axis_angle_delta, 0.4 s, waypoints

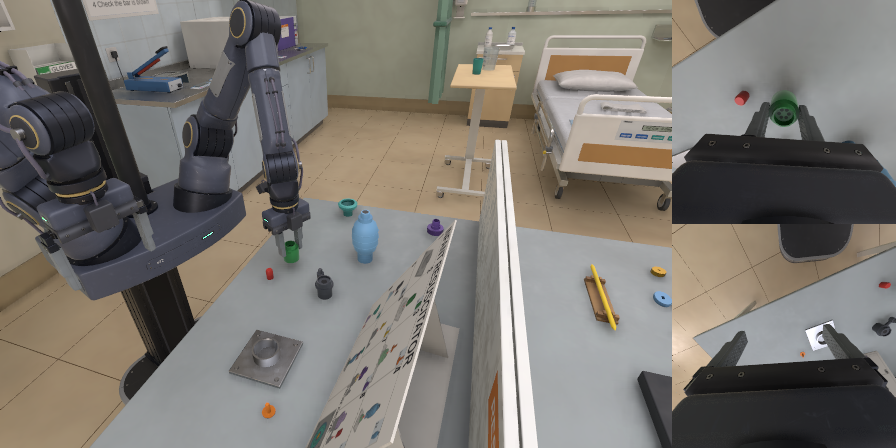R 383 -227 265, 0 0 -100, 0 100 0, 110. L 379 162 59, 0 0 -100, 21 98 0, 41. Base. Camera 967 -387 625, -53 66 -53, 80 60 -3

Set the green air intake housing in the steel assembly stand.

right position: 0.1 0.0 0.0
left position: 8.9 -13.7 2.4; rotation: -0.60 0.79 -0.12 0.1; gripper: 3.6
base: 0.0 0.0 0.0
